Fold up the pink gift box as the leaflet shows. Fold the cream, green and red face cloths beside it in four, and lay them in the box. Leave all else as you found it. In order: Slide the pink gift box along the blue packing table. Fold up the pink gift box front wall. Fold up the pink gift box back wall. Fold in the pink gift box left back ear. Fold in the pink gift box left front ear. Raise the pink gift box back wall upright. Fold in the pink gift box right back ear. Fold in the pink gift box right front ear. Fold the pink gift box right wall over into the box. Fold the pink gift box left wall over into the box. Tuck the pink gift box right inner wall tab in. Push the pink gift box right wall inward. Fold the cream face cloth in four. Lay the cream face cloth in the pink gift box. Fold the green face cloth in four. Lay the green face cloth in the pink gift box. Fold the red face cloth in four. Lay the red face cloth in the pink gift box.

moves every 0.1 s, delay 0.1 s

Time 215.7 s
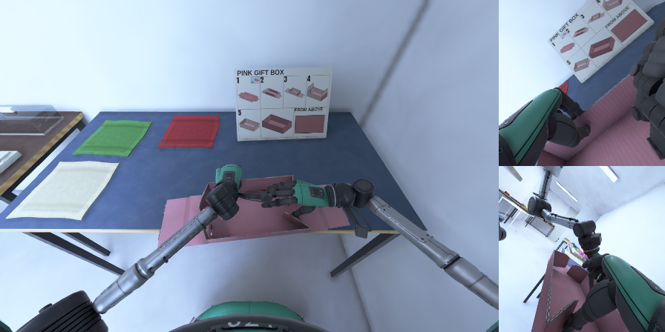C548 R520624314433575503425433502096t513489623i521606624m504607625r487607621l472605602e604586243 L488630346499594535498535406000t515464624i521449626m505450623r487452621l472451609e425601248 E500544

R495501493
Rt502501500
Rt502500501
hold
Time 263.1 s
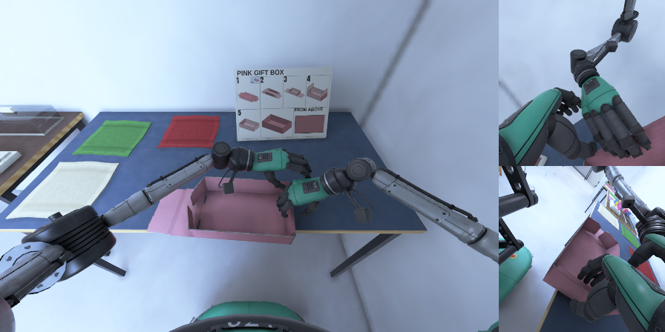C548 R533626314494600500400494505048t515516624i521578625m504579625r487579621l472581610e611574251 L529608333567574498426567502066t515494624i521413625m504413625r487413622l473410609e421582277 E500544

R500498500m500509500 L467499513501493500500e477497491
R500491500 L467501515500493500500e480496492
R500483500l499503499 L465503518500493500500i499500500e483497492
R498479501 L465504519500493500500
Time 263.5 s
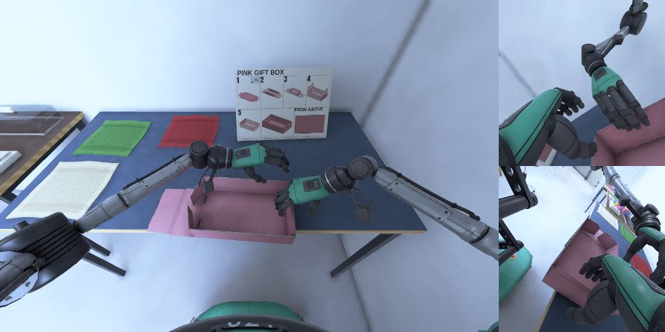C548 R533623314494600501400494505065t515507624i521587625m504587625r487588621l473588609e612573251 L514608339567574506426567494066t515494624i521413625m504413625r487413622l473410609e413581273 E500544

R495480501 L465505519500493500500
R490486503500500503500l500500501 L465505519500493500500
R485493505500499506500 L464505519500493500500
R483496506500499507500 L465504519500493500500
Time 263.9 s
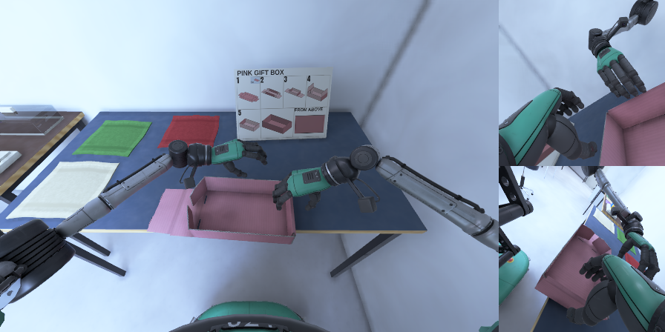C548 R529617316490600500401490504066t515507624i521587625m504587625r487588621l472590609e611573254 L499610348566574513427567487066t515494624i521413625m504413625r487413622l473410609e408581270 E500544

R482496505500500507500 L466505518500493500500e491496496
R483497505500500507500 L469508514500495500500
R482497505501499507500l500501500 L472511509
R482497505501499507500 L475514505500498500500
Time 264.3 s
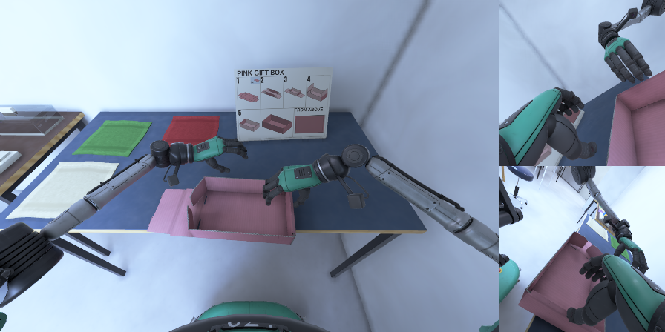C548 R521615318480598501402480503066t515507624i521587625m504587625r487588621l472590609e607577256 L486614354565574517428567481066t515494624i521413625m504413625r487413622l473410609e406580269 E500544

R483497505500500507500 L476513505
R483496505500500507500e492505505 L475514505500499501500
R482497504500500507500 L476512505500498501500
R483502503501500506500 L484508500
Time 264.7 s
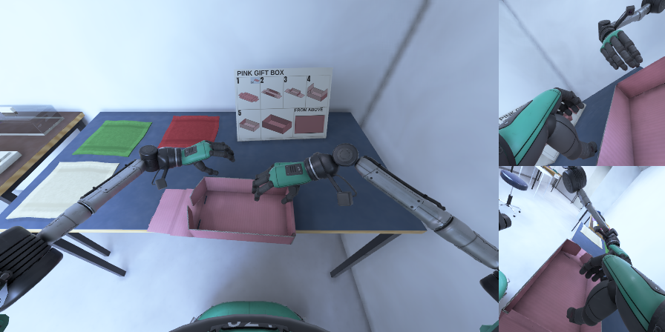C548 R513614320470595501405470503066t515507624i521587625m504587625r487588621l472590609e603580258 L475620357564574519428567480066t515494624i521413625m504413625r487413622l473410609e406581268 E500544

R482507501501500505500 L493504495
R483509500500500505500 L497501492
R483509500500500505500 L498501491
R483509501500500505500 L499500491
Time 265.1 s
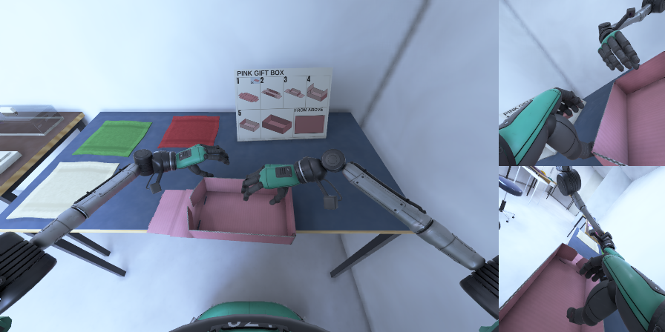C548 R505617320463593501407463503066t515507624i521587625m504587625r487588621l472590609e598584258 L473621354564575519428567479066t515494624i521413625m504413625r487413622l473410609e403582265 E500544

R482508501500500505500 L500500490
R482509501501500505500 L500500489t500500501e492499493
R484508500501500504500 L500500489e492498493
R490505500 L500500489e493499493
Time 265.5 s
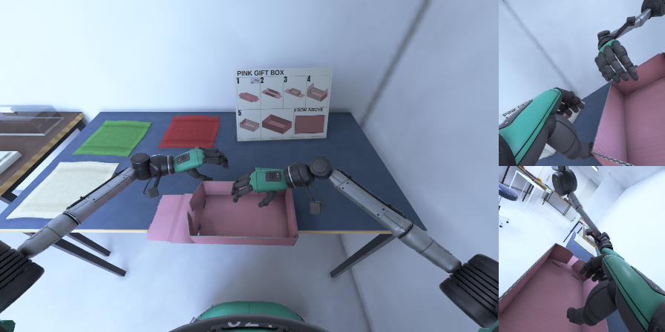C548 R498621321457590501410457502066t515507624i521587625m504587625r487588621l472590609e593588258 L473621349564575519428566479066t514494625i521413625m504413625r487413622l473410609e400581261 E500544

R497501500500500501500 L500499491t501500500e494500493
R500500500 L501499494
hold
hold
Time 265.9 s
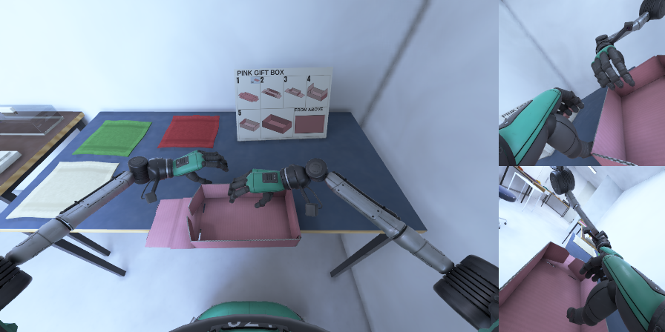C548 R497621321456590501410456502066t515507624i521587625m504587625r487588621l472590609e592589259 L473621347564575519428567479066t515494625i521413625m504413625r487413622l473410609e398581259 E500544

hold
R494511501 L486499501
R488522503 L473498503
R484527503 L467497503
R485526503 L467497501
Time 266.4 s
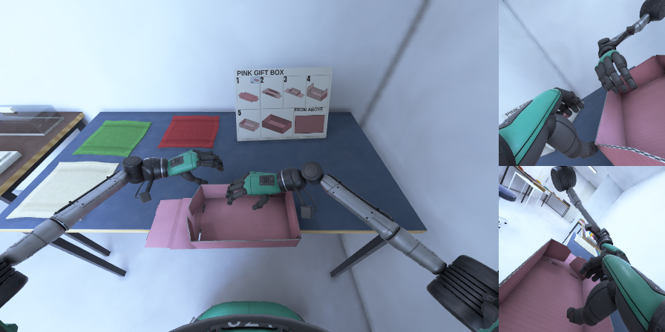C548 R493627322456590501410456502066t515507624i521587625m504587625r487588621l472590609e587591259 L465620348564575519428567479066t515494625i521413625m504413625r487413622l473410609e396580259 E500544

R491518502 L469500492500500499500e489493492
R498509501 L472503482500501498500e486494485
R501504500 L473504476
R501505499 L474504475501501499500
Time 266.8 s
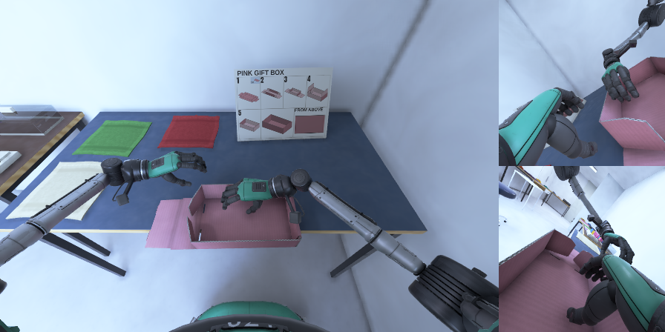C548 R490634323456590501410456502066t515507624i521587625m504587625r487588621l472590609e584593259 L454620344565574519429568480066t515494625i521413625m504413625r487413622l473410609e393578255 E500544

R500504500 L473504476501500498500e492500478
R500505500 L473505476e495504478
R500505500 L472506476500501498500e496503479
R500506499t500499501 L473506476e496503481
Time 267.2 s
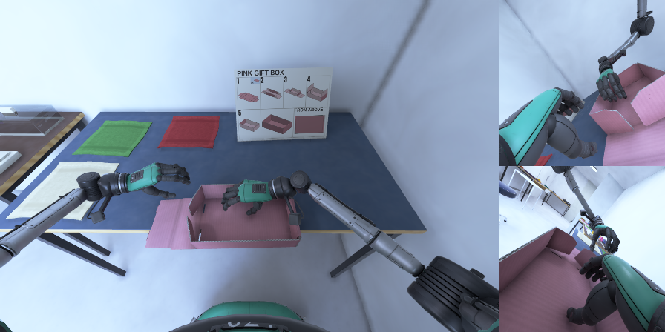C548 R490635323456590501410456502065t515507624i521587625m504587625r487588621l472590609e584593259 L441622333567572520431570481066t515494625i521413625m504413625r487413622l473410609e388578243 E500544

L473505477500501499500e497502481
R499506499 L473505477500501498500e498502482
Rt500497500 L472505478e499502483
Rt499496500 L474506477500500498500e499500484
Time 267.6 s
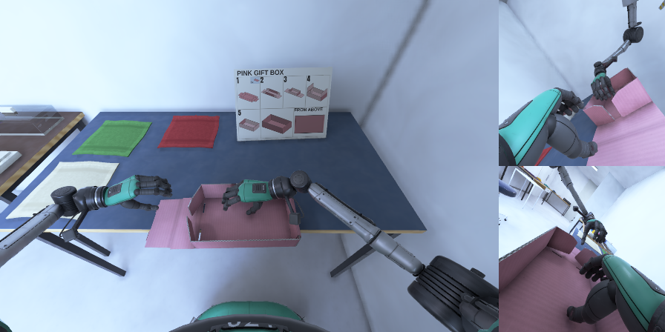C548 R490635323457590501410457502064t515509625i521587625m504587625r487588621l472590609e584593260 L429624322569570520432571482066t515494625i521413625m504413625r487413622l473410609e387578235 E500544

L480509474500501498500e502503483
Rt499495500 L487513471500502498500e503505482
L491516469500502498500
Rt499495500 L492516472500501498500
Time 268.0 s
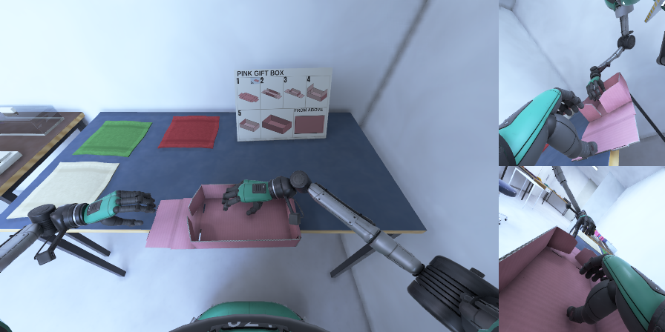C548 R490635323457590501410457502064t515508624i521587625m504587625r487588621l472590609e584593260 L421629311571568519434573483066t515494625i521413625m504413625r487413622l473410609e387580228 E500544

Rt499494500 L496518483
L500521494
L503522499
Rt500494500 L503520501
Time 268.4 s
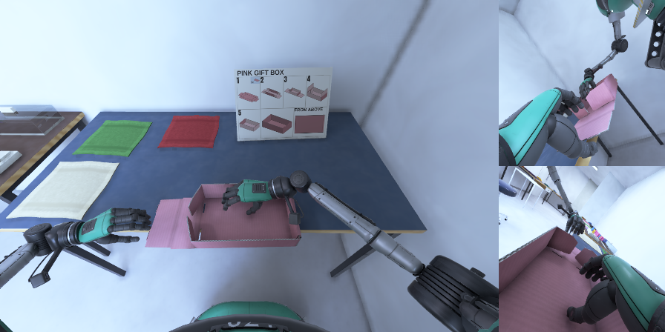C548 R490635323457590502410457502064t515508625i521587625m504587625r487588621l472590609e584593260 L420637304572567519435574484066t515494625i521413625m504413625r487413622l473410609e390583227 E500544

Rt500493500 L502512501
hold
hold
L500500501
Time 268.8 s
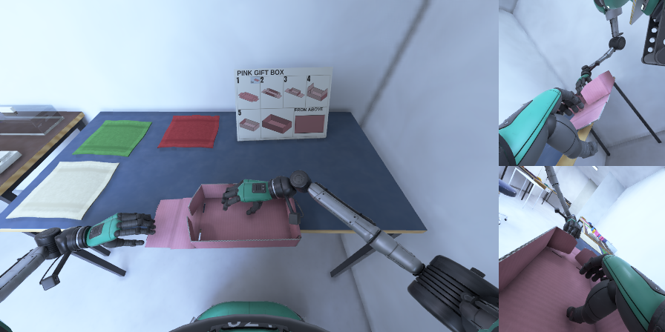C548 R490635323457590502410457502065t515508625i521587625m504587625r487588621l472590609e584593260 L421641304572567519435574484066t515494625i521413625m504413625r487413622l473410609e391584228 E500544

Rt499492499 L501500501
L506500501
L513500500
L516500500
L517500500e500500496
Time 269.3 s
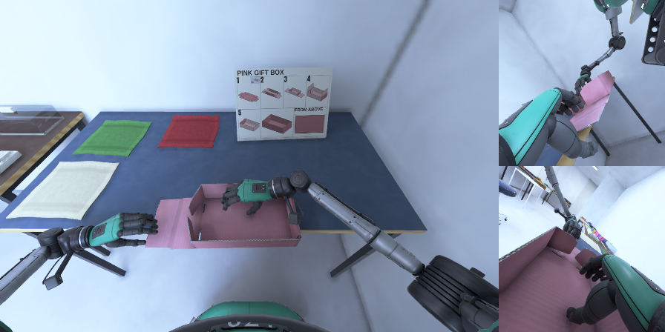C548 R490635323457590501410457502065t515507624i521587625m504587625r487588621l472590609e584593260 L425641304572567519435574484066t515494625i521413625m504413625r487413622l473410609e392585227 E500544

Rt499492500 L517499501
L515498500
L509491500
Rt499491499 L503482501
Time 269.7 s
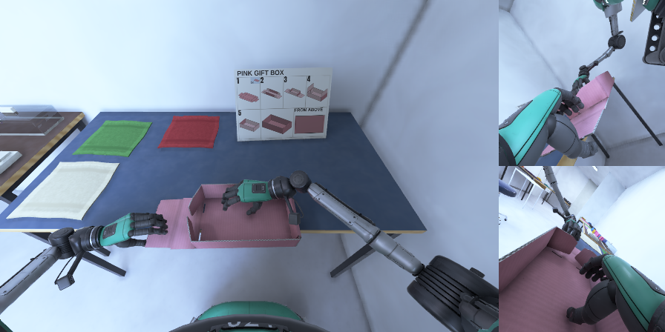C548 R490635323457590501410457502065t515507624i521587625m504587625r487588621l472590609e584593260 L431641304572567519435574484066t515494625i521413625m504413625r487413622l473410609e392584224 E500544

L500479501
L500480501t499500500
L501482503
L502483506e494493501
